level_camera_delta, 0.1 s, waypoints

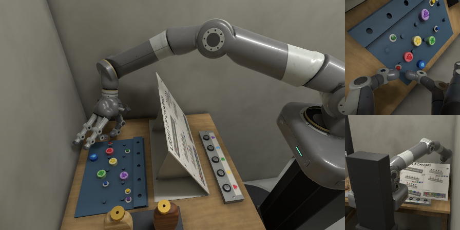R -244 582 538, -8 91 -40, -52 -38 -76, 12, tips 0 -19 158, 30 125 156, 0 16 160, -30 123 158. Base. Camera 1451, 3 64 77, 100 -4 0

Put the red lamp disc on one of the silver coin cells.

R499521500500499500499t500500500i500501499m500500500r500503498 B500500500
